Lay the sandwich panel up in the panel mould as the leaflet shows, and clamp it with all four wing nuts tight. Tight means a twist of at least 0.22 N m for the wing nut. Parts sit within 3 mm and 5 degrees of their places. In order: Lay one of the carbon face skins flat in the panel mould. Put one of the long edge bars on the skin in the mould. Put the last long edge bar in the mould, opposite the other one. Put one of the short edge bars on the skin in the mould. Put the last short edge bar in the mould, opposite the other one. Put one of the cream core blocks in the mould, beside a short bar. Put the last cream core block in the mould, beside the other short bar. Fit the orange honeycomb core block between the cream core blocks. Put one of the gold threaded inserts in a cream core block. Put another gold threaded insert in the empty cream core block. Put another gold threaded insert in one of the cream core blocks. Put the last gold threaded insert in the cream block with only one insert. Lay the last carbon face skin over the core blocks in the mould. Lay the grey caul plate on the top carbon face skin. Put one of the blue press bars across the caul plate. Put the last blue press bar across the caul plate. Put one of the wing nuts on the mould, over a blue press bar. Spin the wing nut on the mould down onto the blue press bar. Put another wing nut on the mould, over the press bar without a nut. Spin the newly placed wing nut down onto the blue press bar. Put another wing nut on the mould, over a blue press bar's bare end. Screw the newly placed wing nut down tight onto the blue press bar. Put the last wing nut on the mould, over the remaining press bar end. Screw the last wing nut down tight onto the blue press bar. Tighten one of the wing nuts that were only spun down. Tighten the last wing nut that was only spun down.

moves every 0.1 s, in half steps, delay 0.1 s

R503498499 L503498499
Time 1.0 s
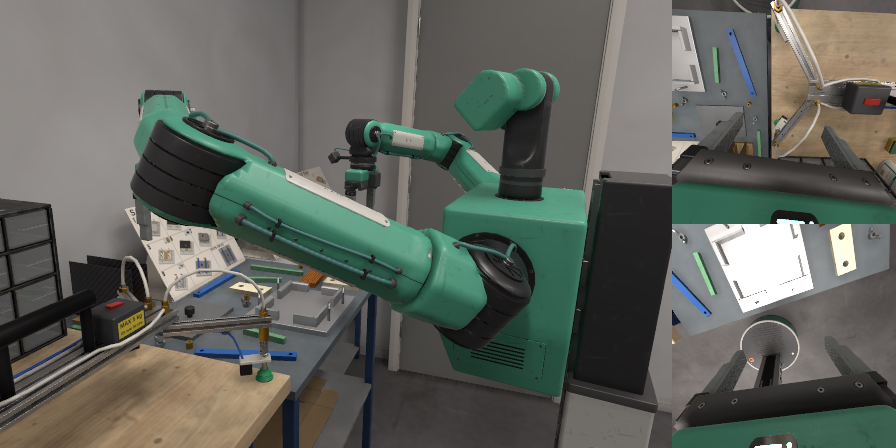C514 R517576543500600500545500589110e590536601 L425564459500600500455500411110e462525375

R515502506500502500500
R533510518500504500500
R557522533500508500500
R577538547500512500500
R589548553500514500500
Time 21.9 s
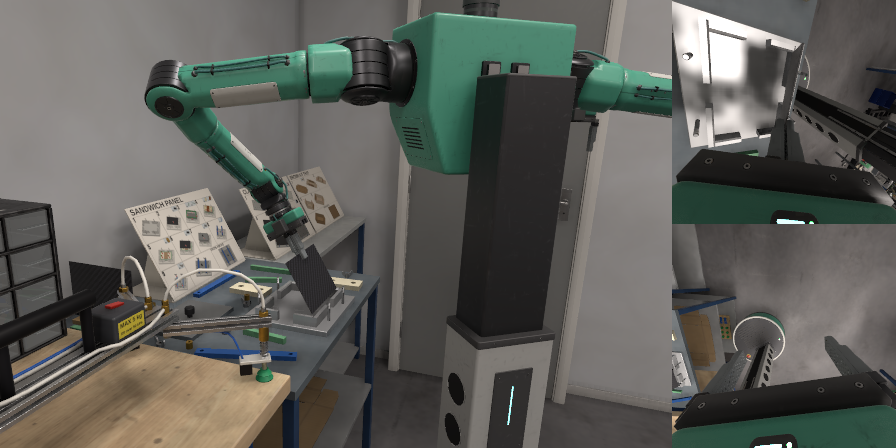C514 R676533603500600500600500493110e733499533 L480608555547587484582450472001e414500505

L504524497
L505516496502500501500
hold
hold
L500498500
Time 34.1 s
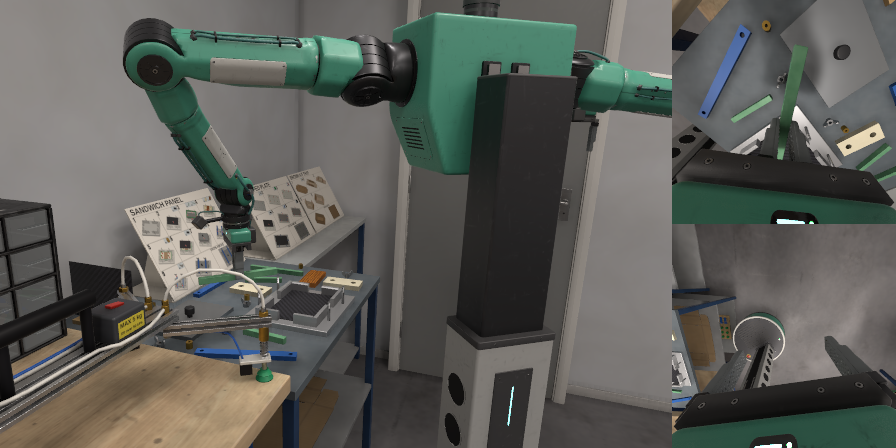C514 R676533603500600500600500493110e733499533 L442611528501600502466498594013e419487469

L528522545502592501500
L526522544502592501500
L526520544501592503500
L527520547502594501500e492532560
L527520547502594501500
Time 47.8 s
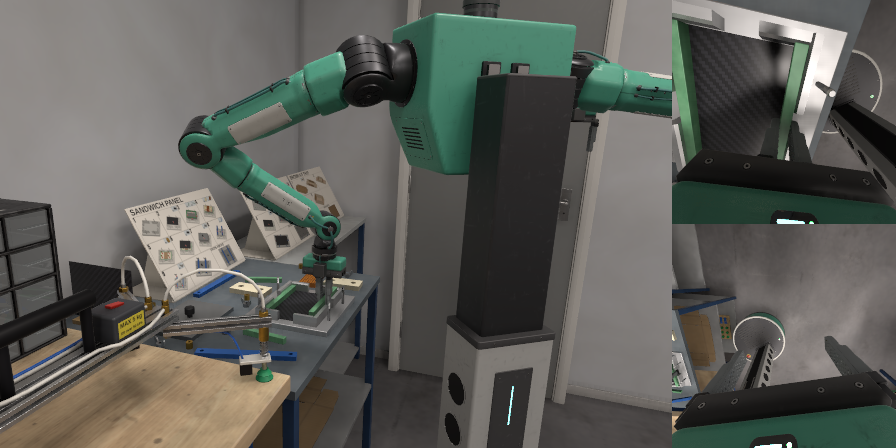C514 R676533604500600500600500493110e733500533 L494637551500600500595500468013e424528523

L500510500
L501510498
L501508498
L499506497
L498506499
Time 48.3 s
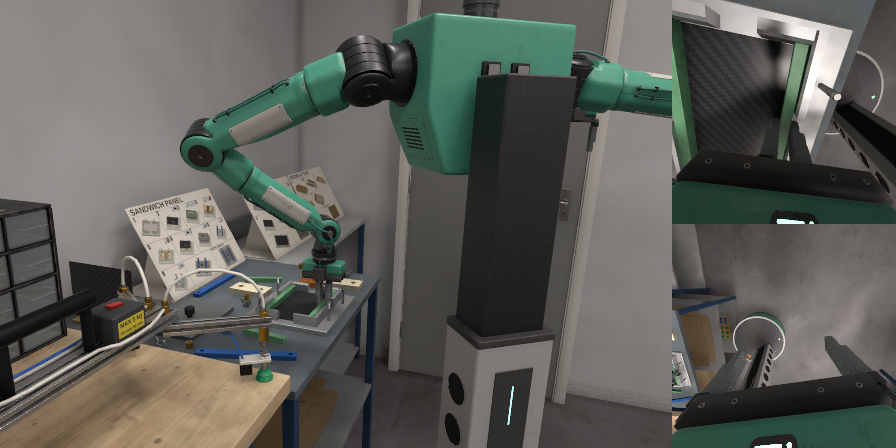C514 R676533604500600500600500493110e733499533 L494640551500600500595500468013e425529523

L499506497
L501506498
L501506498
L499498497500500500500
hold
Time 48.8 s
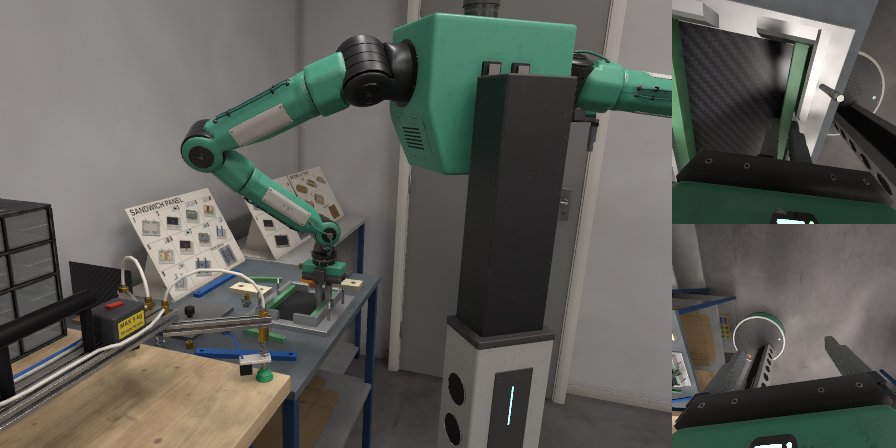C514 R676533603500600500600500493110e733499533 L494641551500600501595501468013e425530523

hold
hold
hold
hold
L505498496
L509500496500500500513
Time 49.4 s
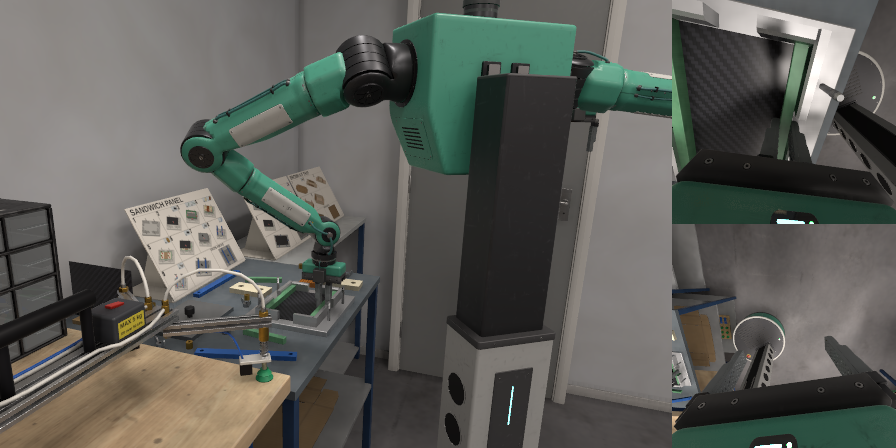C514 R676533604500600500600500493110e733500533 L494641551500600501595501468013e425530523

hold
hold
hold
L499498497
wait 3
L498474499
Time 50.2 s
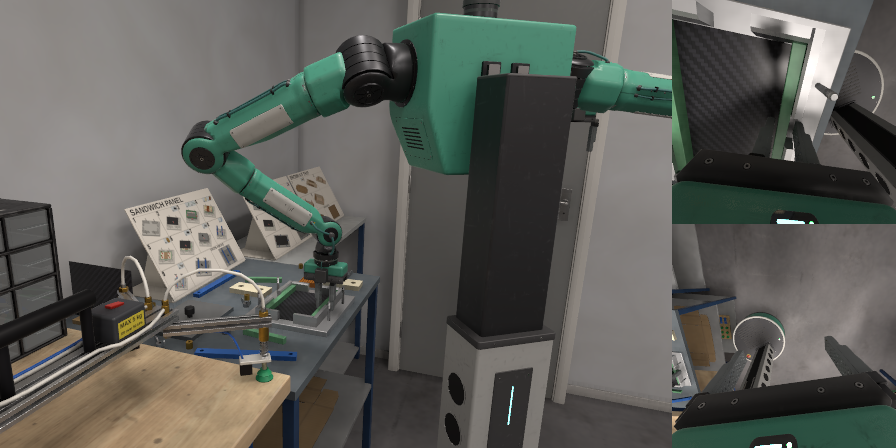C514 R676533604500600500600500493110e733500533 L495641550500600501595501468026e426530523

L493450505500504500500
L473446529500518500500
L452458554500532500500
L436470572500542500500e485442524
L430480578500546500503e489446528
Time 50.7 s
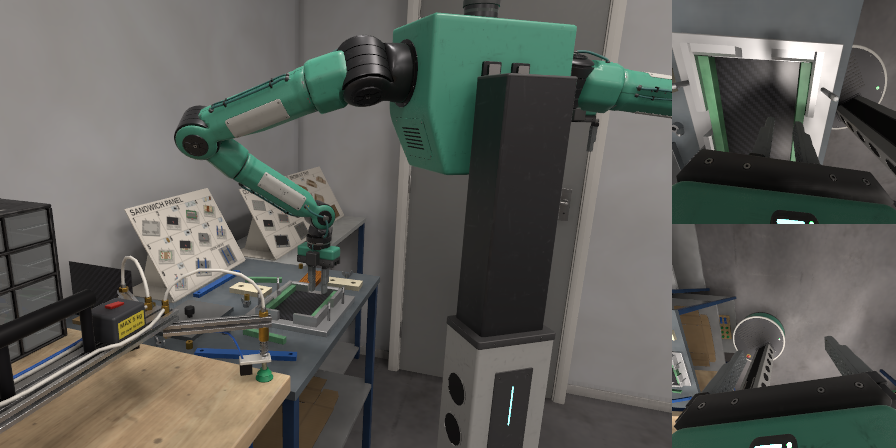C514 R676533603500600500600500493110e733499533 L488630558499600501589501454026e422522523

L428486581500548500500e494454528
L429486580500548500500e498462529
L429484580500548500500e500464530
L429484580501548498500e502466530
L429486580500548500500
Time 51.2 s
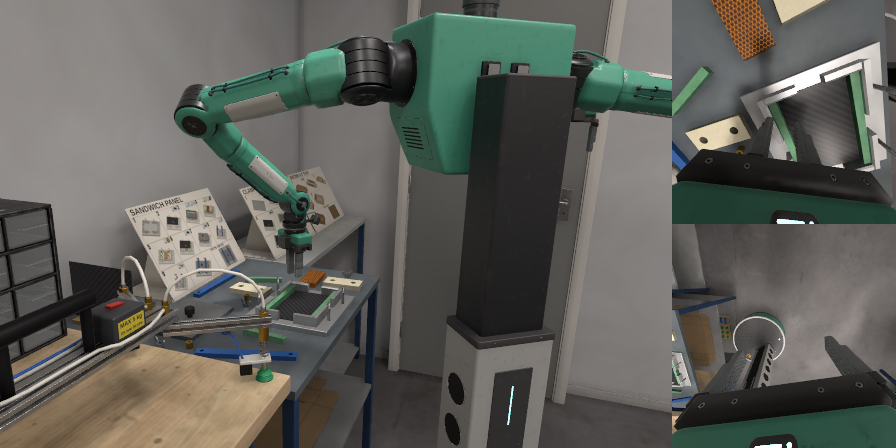C514 R676533604500600500600500493110e733499533 L470626580500600500561500420029e421510530

L428486581500548500500
L428486581500548500500
L429488580500548500503
L433500577500548500500
L436516572502544501500
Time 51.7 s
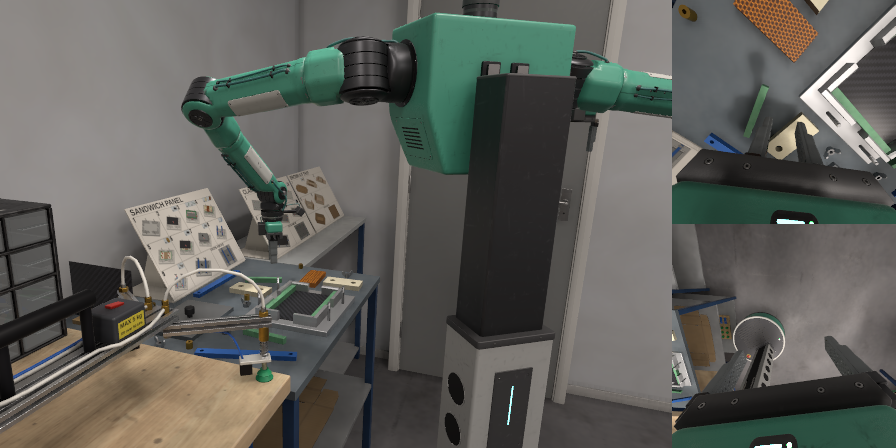C514 R676533604500600500600500493110e733500533 L451623602500600499521499402032e423505539

L455534548502530501500
L478544524502516501500
L493530505
L499510497
L499498497
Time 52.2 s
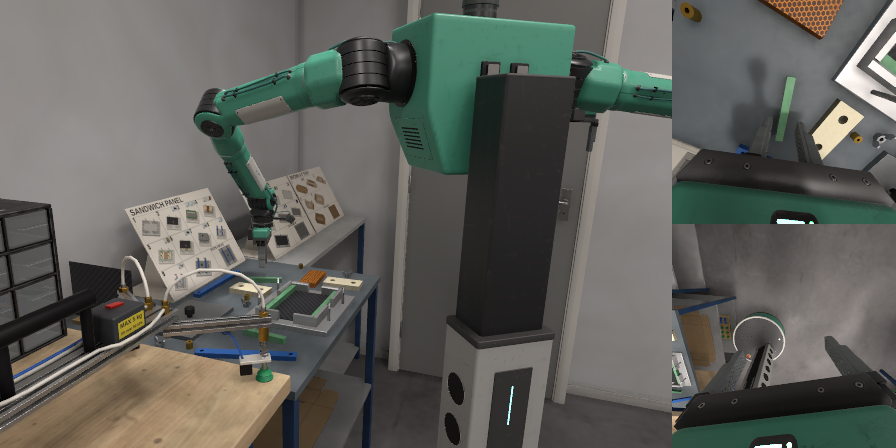C514 R676533604500600500600500493110e733500532 L443631611500600500503500400032e427511546

hold
L499502497e504498509
L499520497
L501538498
L500552496
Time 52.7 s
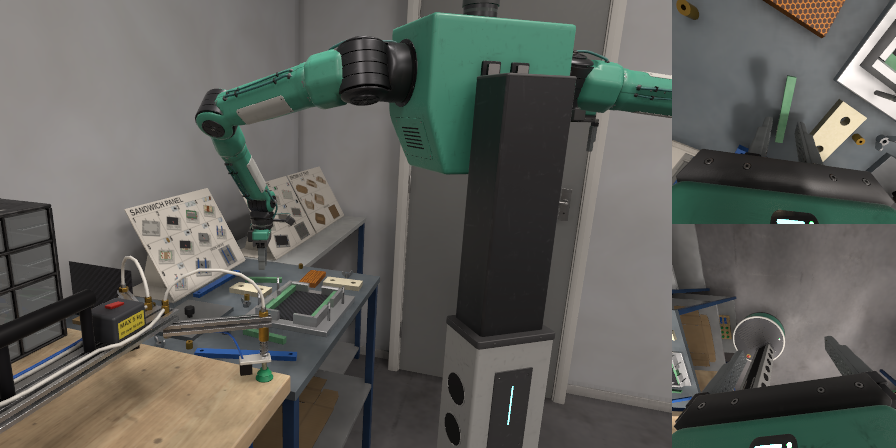C514 R676533604500600500600500493110e733499532 L443634611500600500503500400032e428511547

L499554497501500498500
L499542497
L499526497
L501512498
hold
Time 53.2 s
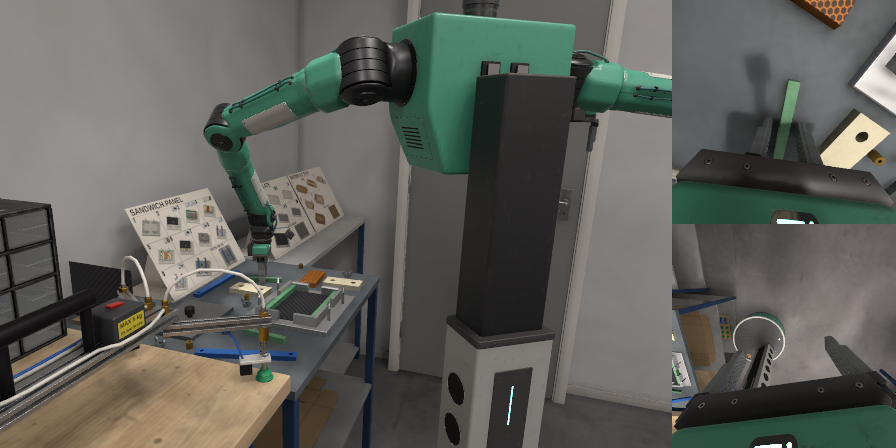C514 R676533604500600500600500493110e733499532 L443644611501600500503500400032e432520549

hold
L499498497500500500468
hold
hold
hold
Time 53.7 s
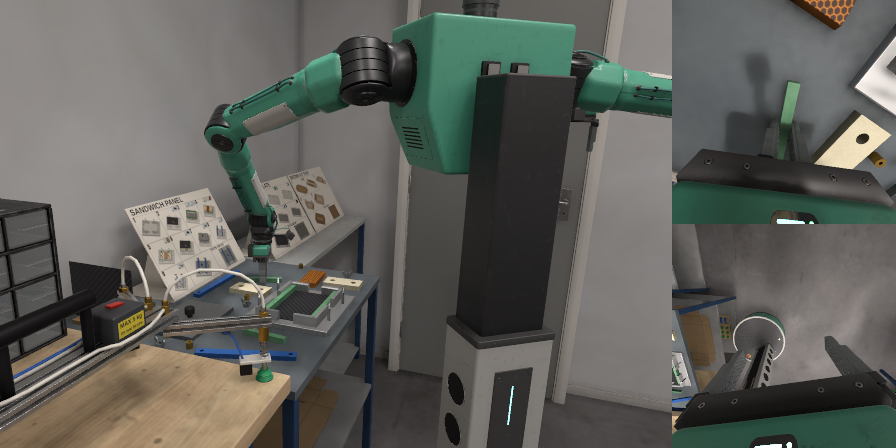C514 R676533604500600500600500493110e733499532 L443645611501600500503500400013e433520550

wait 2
L499474497
L502450496
L518434485500506500500
L539434467500510500500
L561452451500514500500
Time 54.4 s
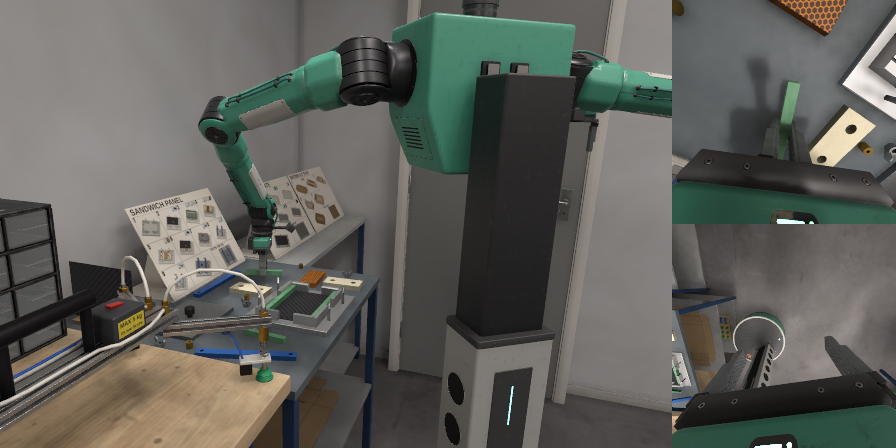C514 R676533604500600500600500493110e733499532 L444637610500600500501500400013e429514547

L577478439498518499500
L582492433498520499500e490506476
L583494436499518497500
L581494435501518498500
L581492435500520500500
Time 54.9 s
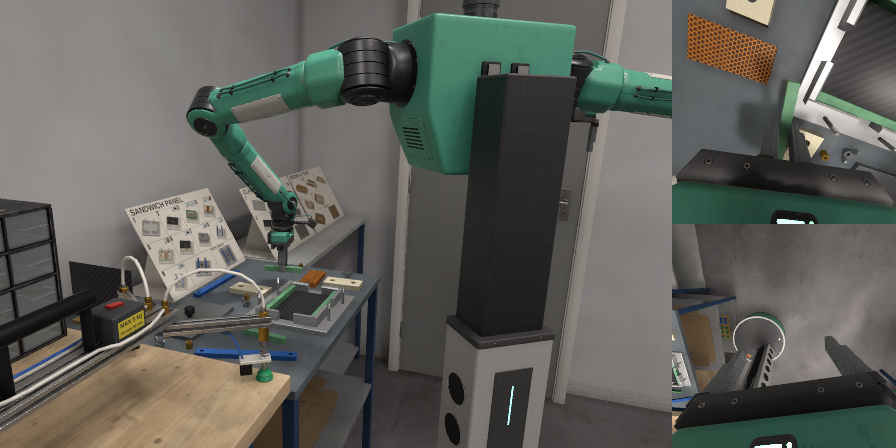C514 R676533604500600500600500493110e733500533 L463630595500600500486500401013e424511540

L582494433498520499500
L578498438499518497500
L561506451501514498500
L542514466500510500500e509516512
L520516481e510512515
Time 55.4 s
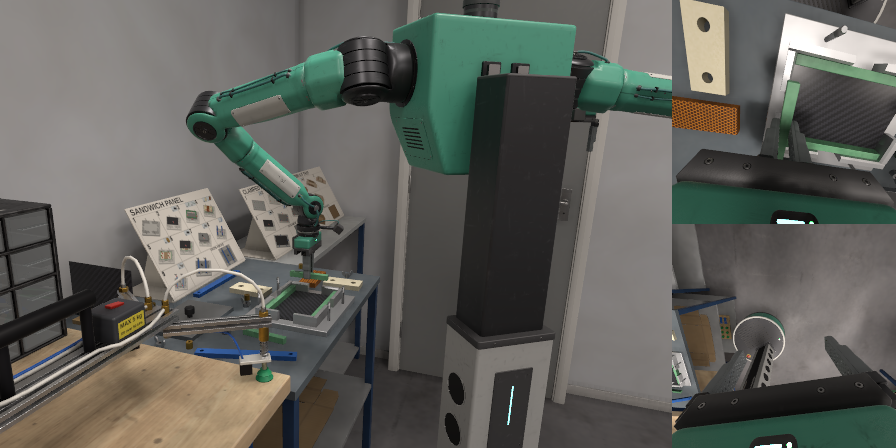C514 R676533604500600500600500493110e733500533 L483630580501600500470500405013e425514539

L505514491
L499510497
L499506497
L499502497
L499500497
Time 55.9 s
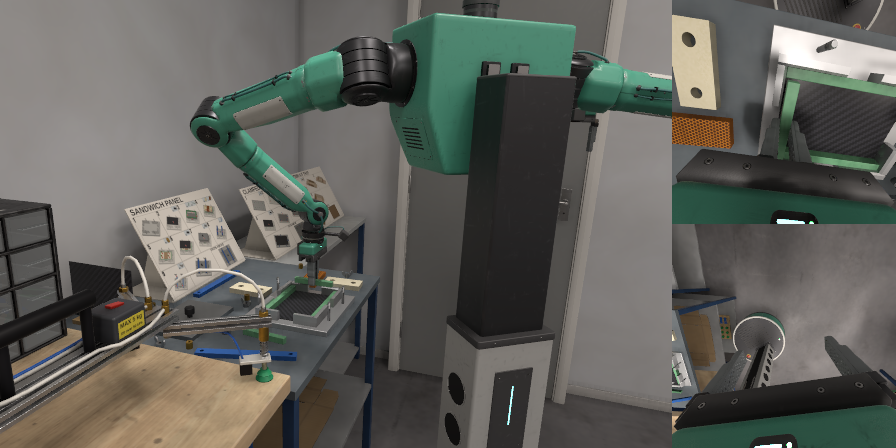C514 R676533604500600500600500493110e733500533 L486633577501600500468500405013e426516541

hold
hold
L501500498499500497500
L503500499499500493500
L501502498499500493500
L498504499498500495500
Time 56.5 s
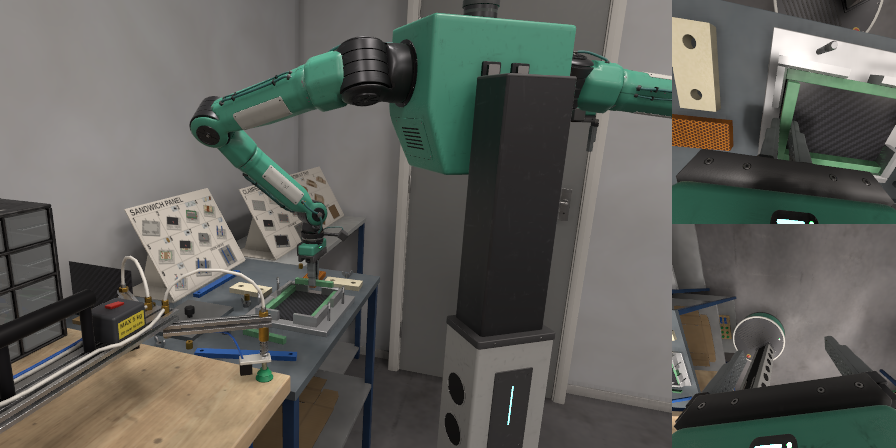C514 R676533604500600500600500493110e733500533 L486634577504600499468500405013e426516541

L498506499
L501506498
L501508498
L499508497
L499506497
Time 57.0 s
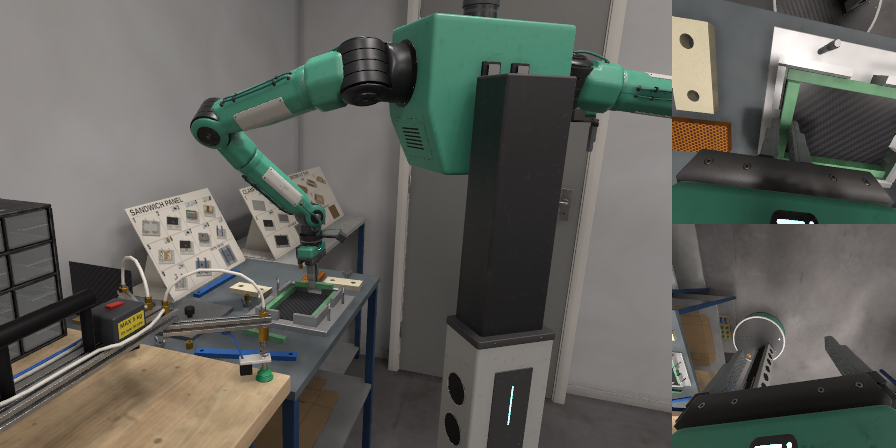C514 R676533604500600500600500493110e733500533 L486636578505600498468500405013e427517541

L496504498
L496504500
L498506499
L501506498501500503500
L502506496503500506500
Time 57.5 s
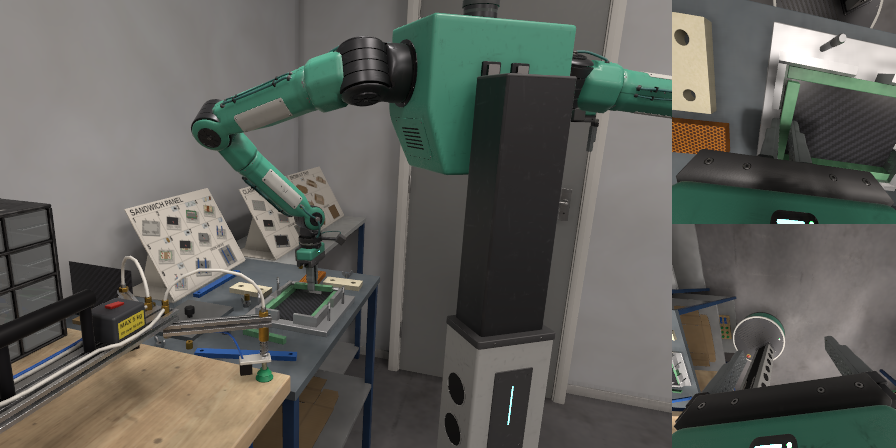C514 R676533604500600500600500493110e733500533 L485638578505600498468500405013e427518541

L502508496503500506500
L499510497502500505500
L499508497501500503500
L499508497
L499506497
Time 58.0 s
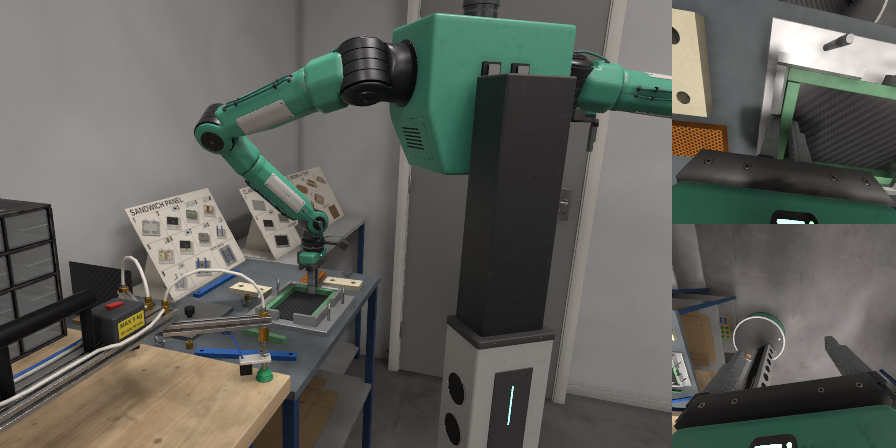C514 R676533604500600500600500493110e733500533 L486640577501600500468500405013e428520542

L499506497
L499506497
L499508497
hold
L498500499500500500500
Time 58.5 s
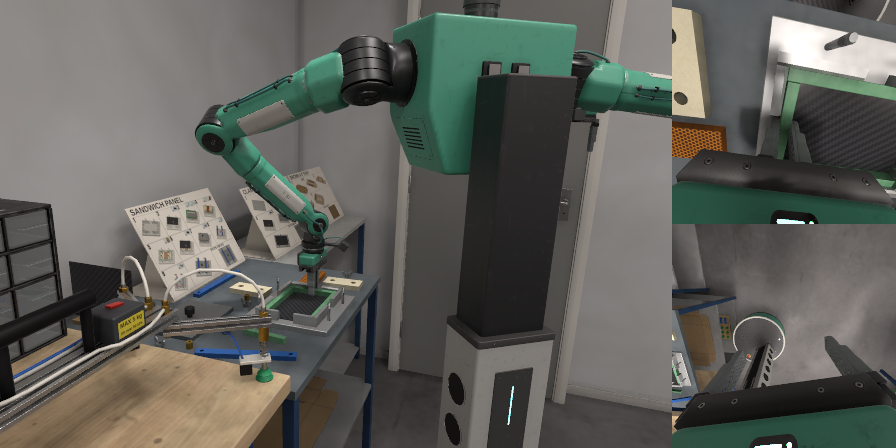C514 R676533603500600500600500493110e733499533 L486641577500600500468500405013e429521542

hold
hold
L499500497
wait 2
L501500498
L502500501500500500513
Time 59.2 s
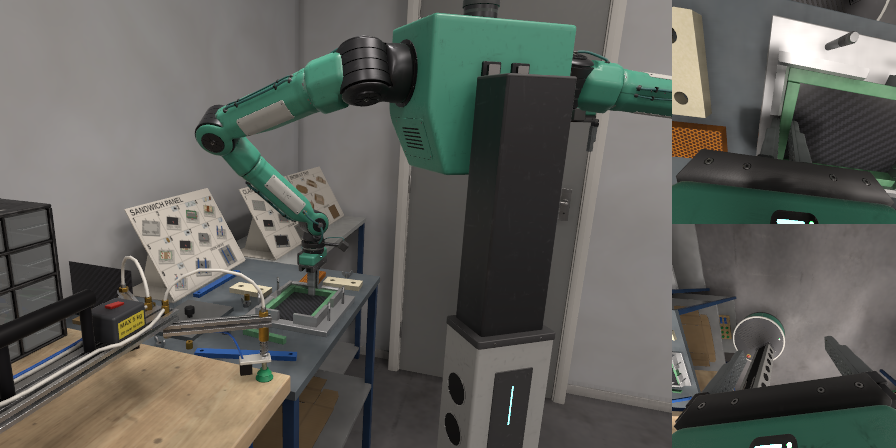C514 R676533604500600500600500493110e733500533 L486641578500600500468500405013e429521542

hold
hold
hold
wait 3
L499472497
L497448494500492500500
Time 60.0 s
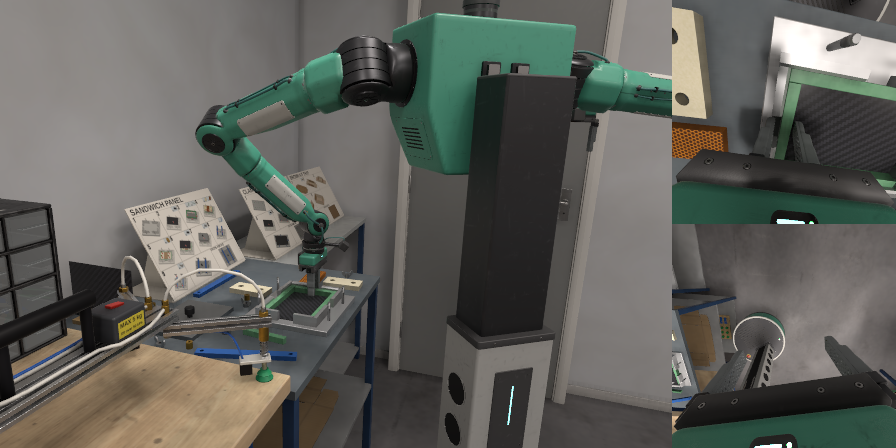C514 R676533604500600500600500493110e733500533 L486641578500600500468500405026e429521543

L488446473500464500500
L480458448500434500500
L475472434500416500500e469492419
L472484430500410500503e475494420
L471490432498410499500
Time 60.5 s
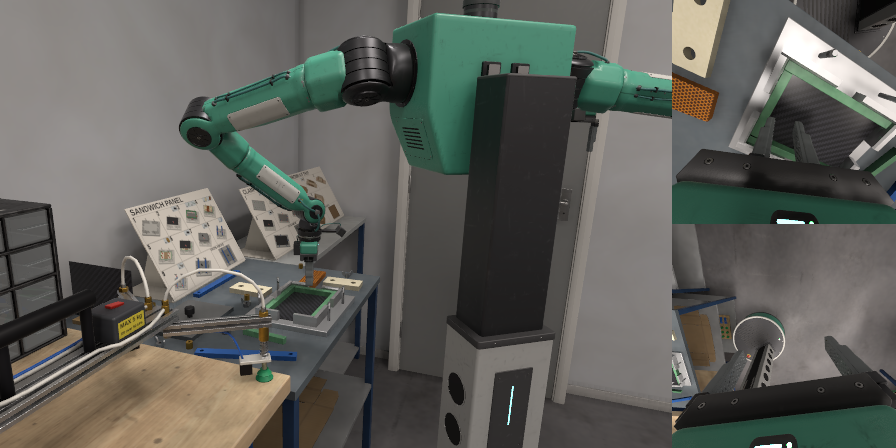C514 R676533604500600500600500493110e733500533 L482630569500600501508500400026e422517529

L473490433498410499500
L473488433499410502500
L473488433499410502500
L473488433500408500500e491478429
L474488431500408500500e494474433
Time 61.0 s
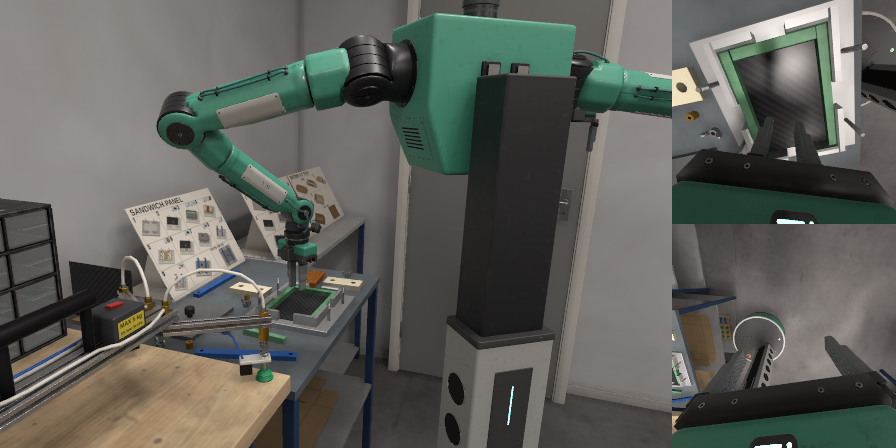C514 R676533604500600500600500493110e733500533 L475627552500600500579500439029e417514507

L474488431498410499500e495470434
L471488432497410501500e496466436
L473488433499410502500
L473490433499410502503
L473488433500408500500
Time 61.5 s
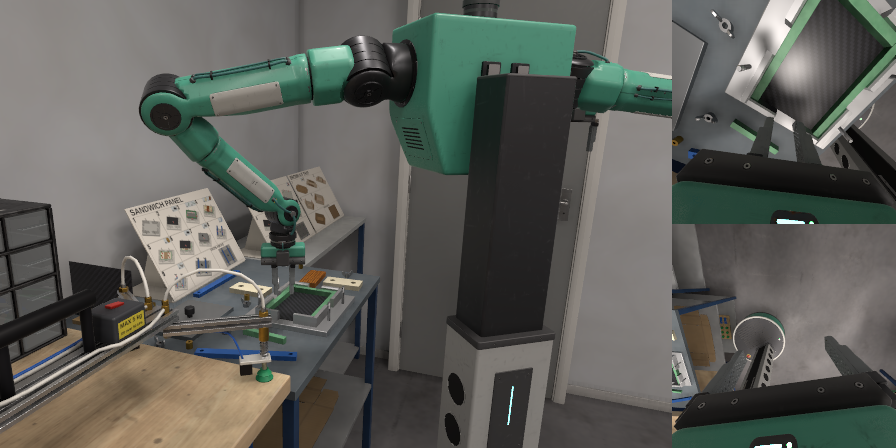C514 R676533604500600500600500493110e733500533 L467624534500600500599500517029e416506489

L473490433500408500500
L473504433497410501500
L476520436497416501500
L482536454499440502500
L491544475500468500500
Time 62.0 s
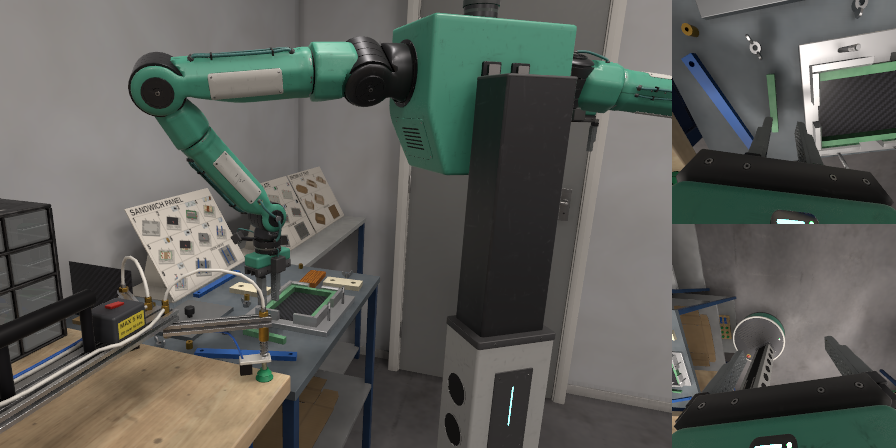C514 R676533603500600500600500493110e733499533 L460625517500600500555500584032e417497478

L497532489500488500500
hold
L501500498
hold
L501502498
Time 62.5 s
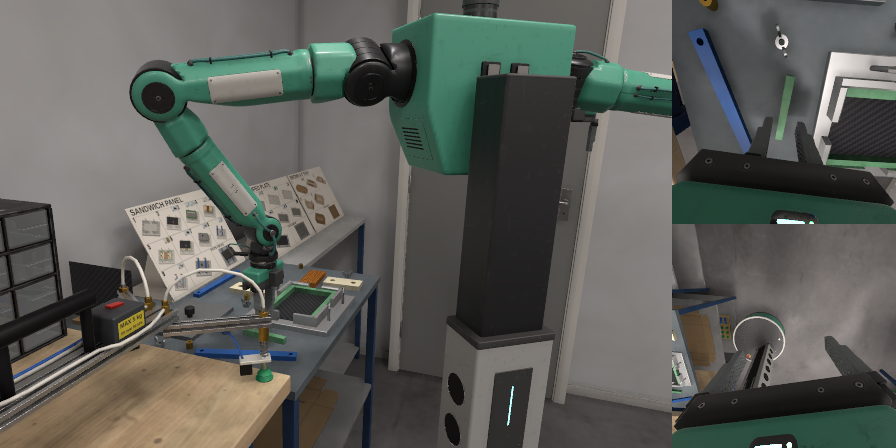C514 R676533604500600500600500493110e733499533 L458631514500600500542500591032e417501479

L498518499
L497538501
L498552499e501540532
L498554499
L498542499
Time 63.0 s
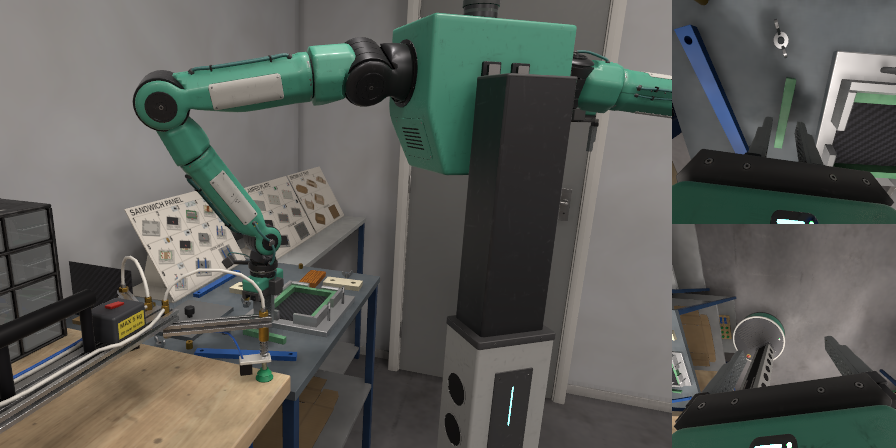C514 R676533604500600500600500493110e733499533 L458638514500600500542500591032e417506483

L500528496
hold
L501502498
hold
L501500498500500500468
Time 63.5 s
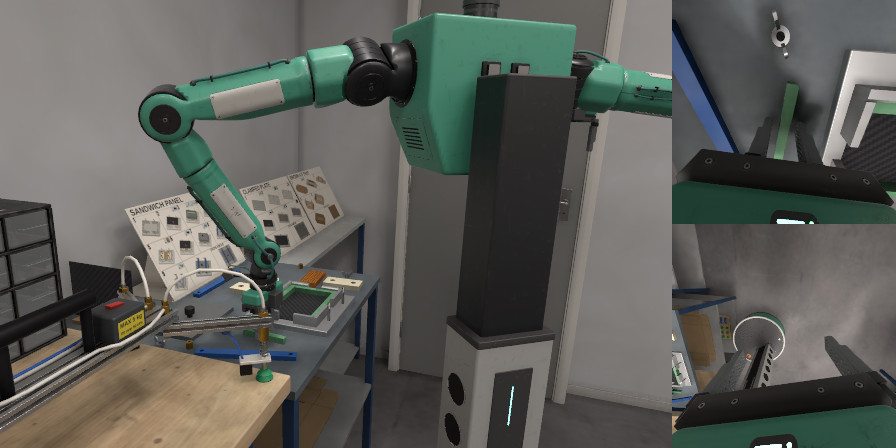C514 R676533603500600500600500493110e733499533 L458645514500600500542500591032e417511487

hold
hold
hold
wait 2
L502476501
L505452507
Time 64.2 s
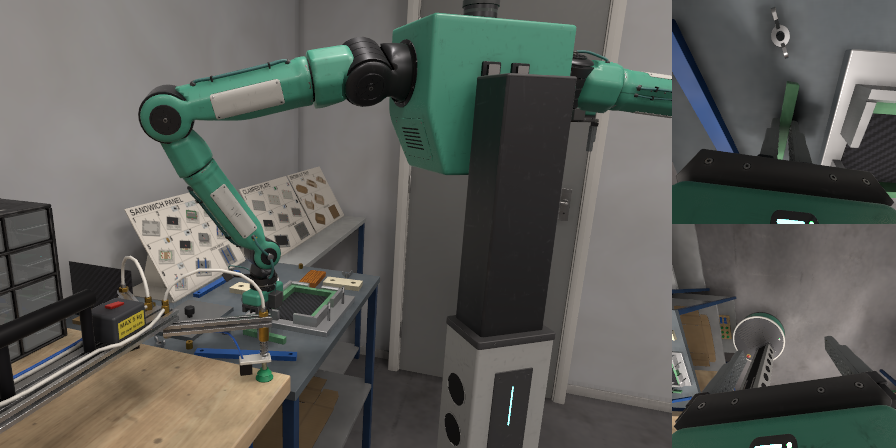C514 R676533604500600500600500493110e733499533 L458645514500600500542500591013e417511487

L521444532500496500500
L540450556500490500500
L549458573500488500500
L550466575500488500500
L542484562498492499500
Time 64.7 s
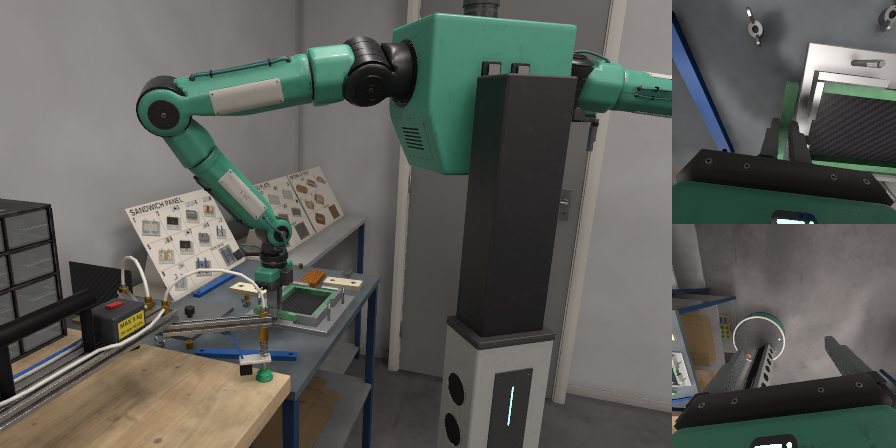C514 R676533603500600500600500493110e733499533 L465633525500600500537500593013e417508487

L530500541500494500500
L514510519
L504512505
L501510498
L501506498
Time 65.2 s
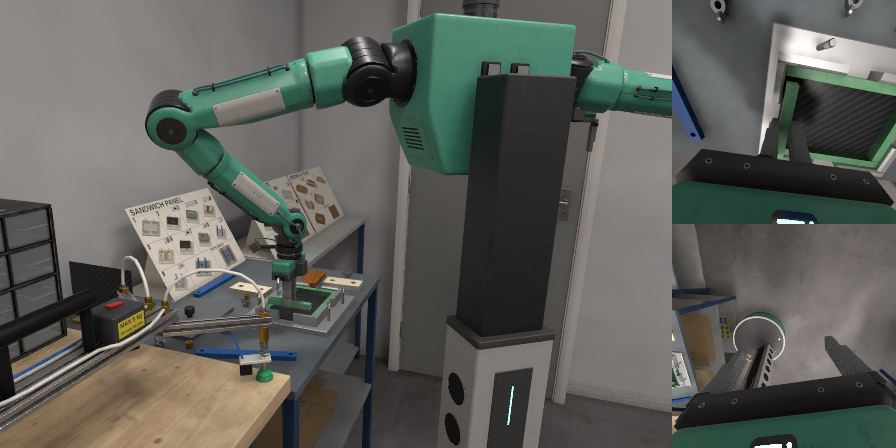C514 R676533604500600500600500493110e733500533 L472632535500600500532500595013e417515493

L500504500
hold
hold
hold
hold
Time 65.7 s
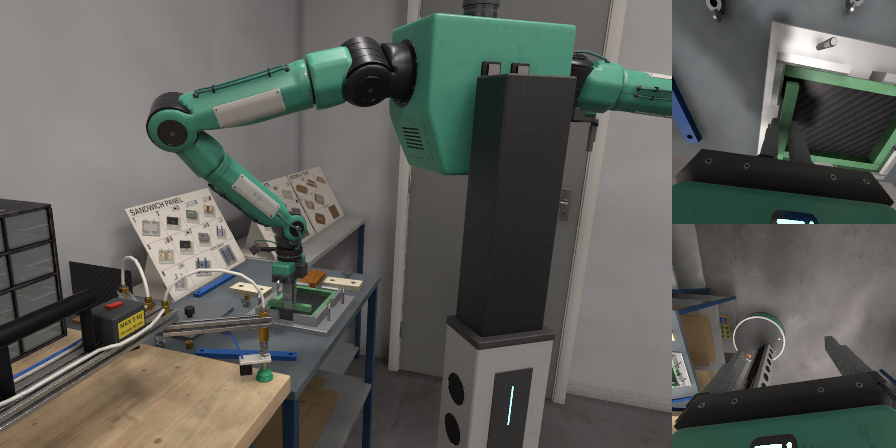C514 R676533604500600500600500493110e733499533 L472634535500600500532500595013e418515494

L496500495502500505500
L493500496504500509500e501502507
L495504497502500508500
L498508499
L499510497
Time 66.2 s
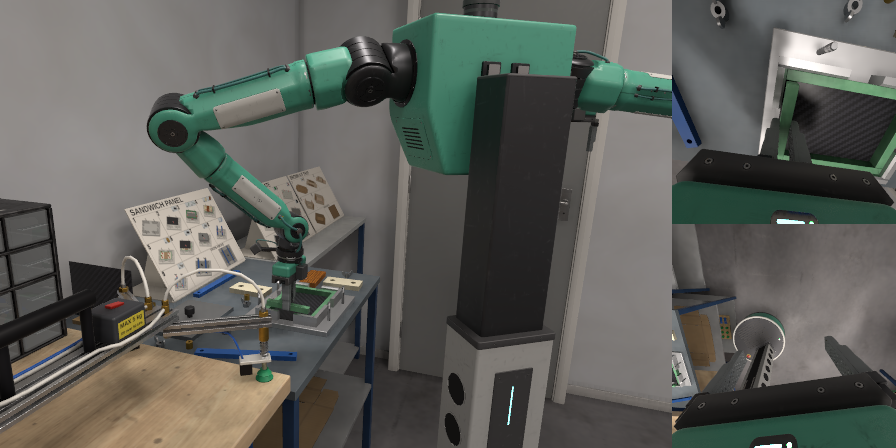C514 R676533604500600500600500493110e733499533 L471635535495600501532500595013e418516495

L501508498
L502504496
L505504496
L504504497
L501506498
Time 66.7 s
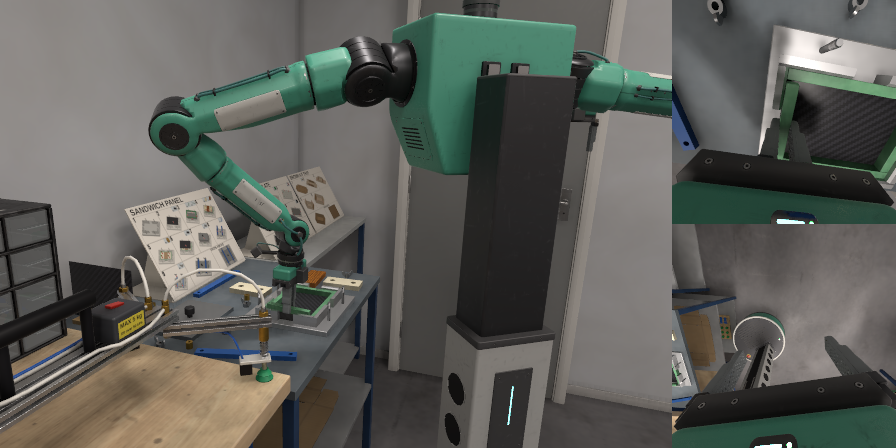C514 R676533604500600500600500493110e733499533 L471636534495600501532500595013e418517495

L498508499500500496500
L498508499498500492500
L498508499
L499508497499498497500
L501508498
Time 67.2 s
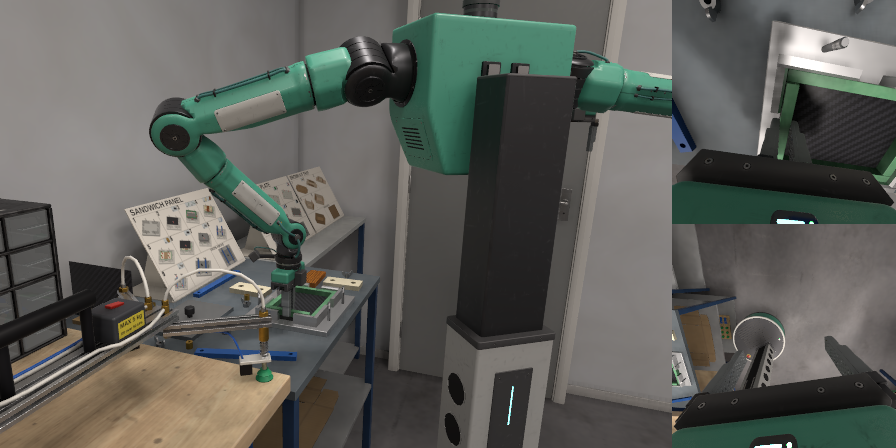C514 R676533604500600500600500493110e733499533 L471639535499600500532500595013e418518496

L501508498501500498500
L499506497
L499506497
L500506500
L500506500
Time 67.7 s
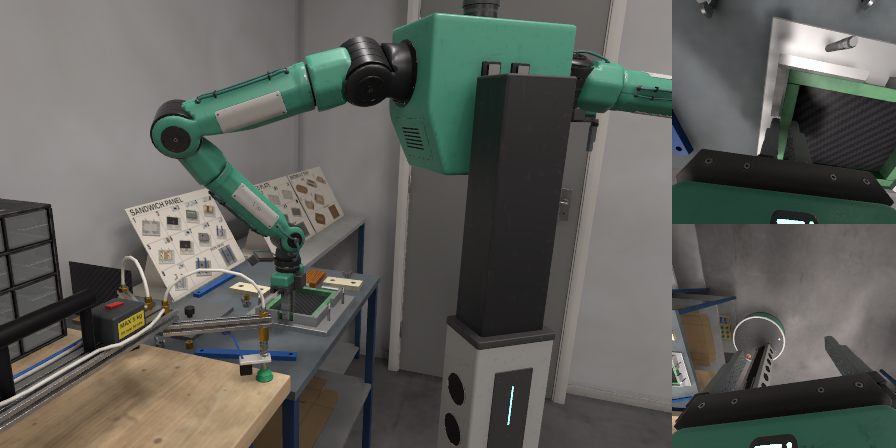C514 R676533604500600500600500493110e733499533 L471641534500600500532500595013e418519496

hold
L501498498
hold
hold
hold
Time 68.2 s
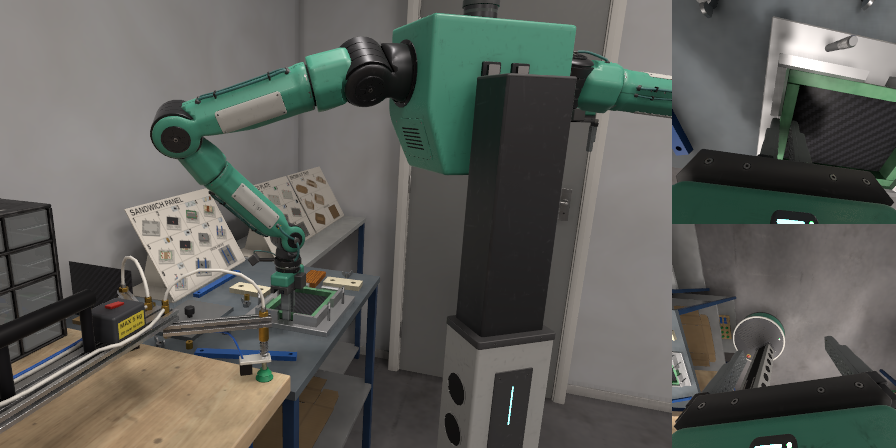C514 R676533604500600500600500493110e733499533 L471641534500600500532500595013e418519496

hold
hold
L499500497
L499500497500500500513
hold
L499500497
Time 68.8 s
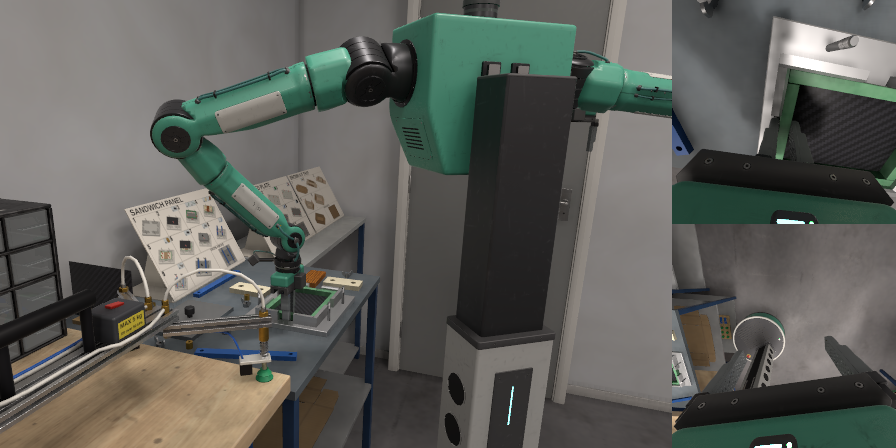C514 R676533604500600500600500493110e733500533 L471641534500600500532500595026e418519496

hold
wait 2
L501474498
L503450504500500500505
L512442527
L528450554500500500510
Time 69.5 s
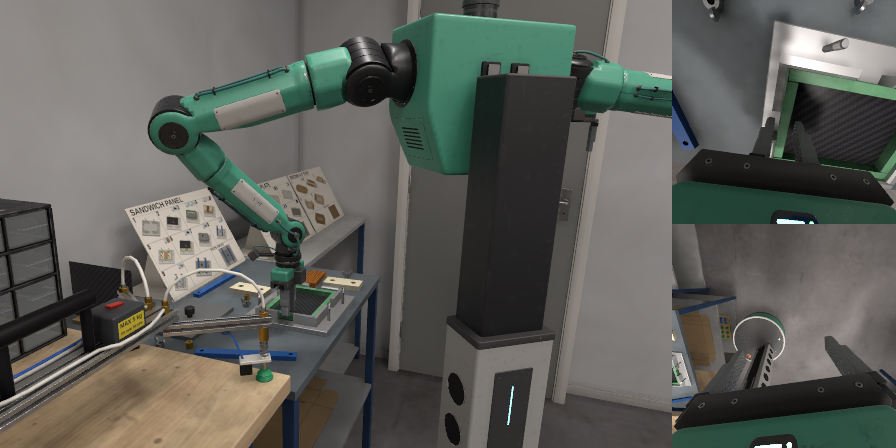C514 R676533604500600500600500493110e733499533 L471636534500600500532500595027e418516494

L540470577
L545490588500498500506e513540573
L547500594
L547500594500498500507
L549500590
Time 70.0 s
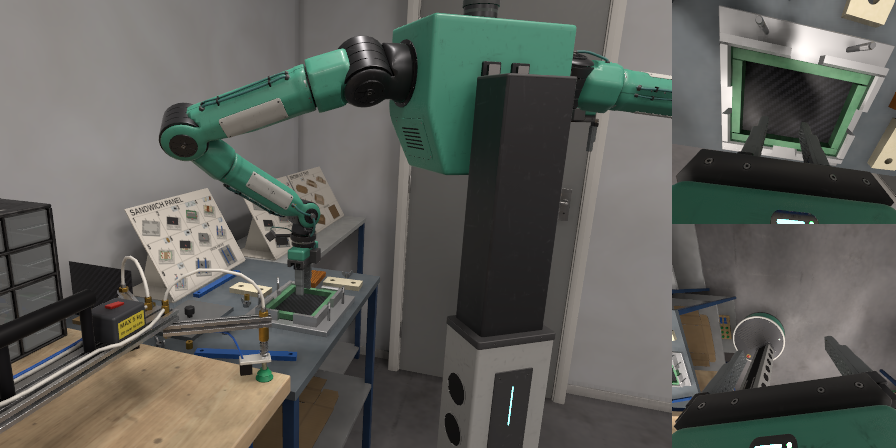C514 R676533604500600500600500493110e733499533 L481629554500600500531500595043e420522508

L547500589500498500506
L548498592e534534584
L547498594500500500506e537528586
L547500594502500501500e542528582
L546500591502498501507e546526578
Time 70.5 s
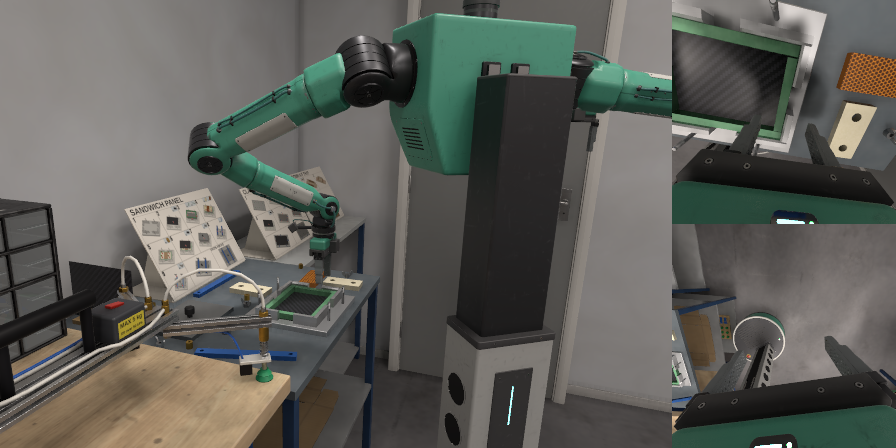C514 R676533603500600500600500493110e733500533 L494629579500600500530500595062e428532529

L546498591e549524577
L545498588500498500503e551520573
L538500573e544516561
L528498554
L512498527
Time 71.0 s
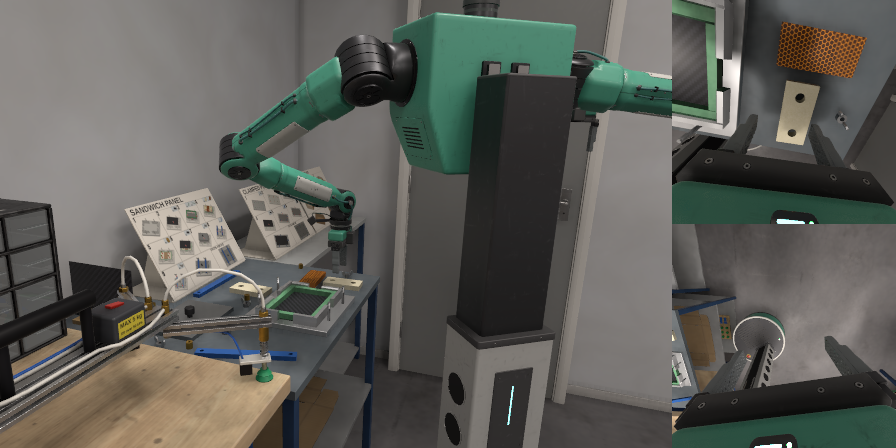C514 R676533604500600500600500493110e733499533 L506629603500600499528501596072e441538548

hold
hold
hold
L499500497
hold
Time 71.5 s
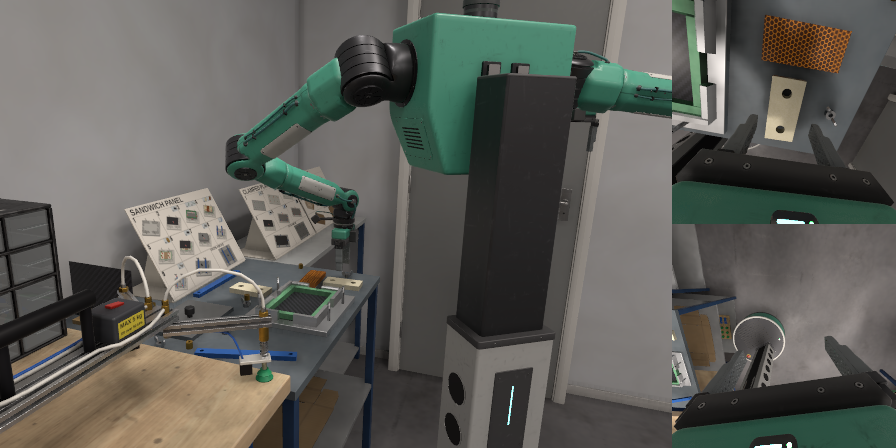C514 R676533603500600500600500493110e733500533 L508629606500600500528500596072e443538550

hold
L499500497
hold
hold
hold
L499518497
